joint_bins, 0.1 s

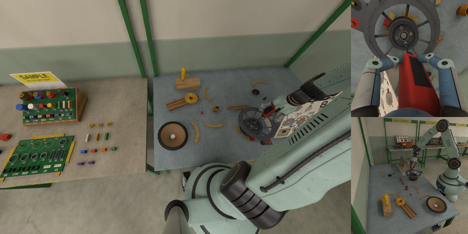R joints 50 23 116 18 32 -64, 317 -346 190, 16 -4 -99, 99 -1 16, 40, tips 0 -24 145, 24 15 145, -27 16 145. Torso joints 317. Base. Camera 34 203 751, 48 -5 -87, -10 -99 0

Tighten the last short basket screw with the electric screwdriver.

128 128 128 128 128 128 45 128 128 128 128 128 128 128 128 128 128 128 128 128
